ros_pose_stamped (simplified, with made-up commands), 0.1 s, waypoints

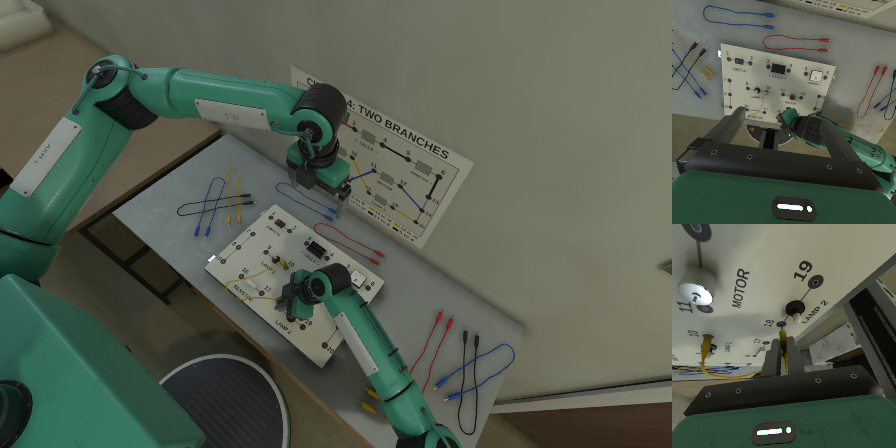R 418 -36 69, -35 48 -80, -81 -59 0, 10. L 577 -27 364, 0 0 -100, 0 -100 0, 110. Base. Camera 262 -276 898, 45 28 -84, 61 -79 6
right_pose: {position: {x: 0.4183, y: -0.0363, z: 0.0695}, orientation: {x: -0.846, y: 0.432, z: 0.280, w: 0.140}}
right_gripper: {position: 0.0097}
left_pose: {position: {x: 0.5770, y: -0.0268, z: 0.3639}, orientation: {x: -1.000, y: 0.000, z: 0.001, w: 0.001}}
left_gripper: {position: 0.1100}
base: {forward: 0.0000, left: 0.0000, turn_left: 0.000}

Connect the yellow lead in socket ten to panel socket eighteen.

right_pose: {position: {x: 0.4178, y: -0.0367, z: 0.0647}, orientation: {x: -0.846, y: 0.432, z: 0.280, w: 0.141}}
right_gripper: {position: 0.0000}
left_pose: {position: {x: 0.5770, y: -0.0269, z: 0.3633}, orientation: {x: -1.000, y: 0.000, z: 0.000, w: 0.000}}
base: {forward: 0.0007, left: -0.0003, turn_left: -0.001}
